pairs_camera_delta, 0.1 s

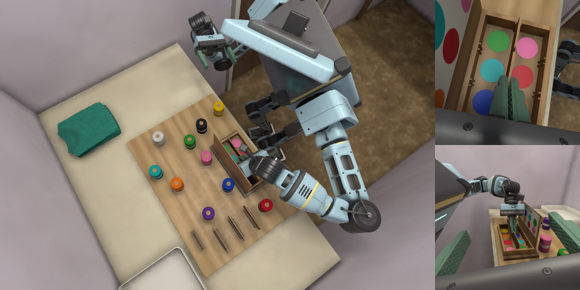R 10 -302 964, 39 86 -32, -88 25 -40, 110. L 100 52 1028, -32 -14 94, 83 -52 20, 2. Base. Camera 1051, 1 -33 -94

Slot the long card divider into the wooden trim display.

R: position x=+0 y=+0 z=+0 | L: position x=+0 y=+1 z=+3 grip=-2 | base forward=+0 left=+0 turn_left=+0.0
